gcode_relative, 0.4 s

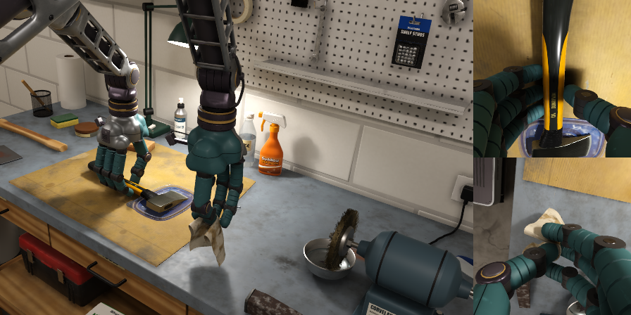R 742 -114 150, -1 1 -100, 98 21 -1, 0, tips 0 -5 228, 37 -4 228, 0 21 237, -37 -2 228. L 860 302 37, 0 0 -100, 100 0 0, 28, tips 0 32 231, 37 -25 234, 0 -25 234, -37 -25 234. Camera -4 -649 755, 76 48 -44, 56 -83 6

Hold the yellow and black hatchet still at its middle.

T1 G91 G1 X21.4 Y35.2 Z5.1 A3.8 B-3.6 C9.9 S0.0
T2 G91 G1 X0.0 Y0.0 Z0.0 A0.0 B0.0 C0.0 S13.6
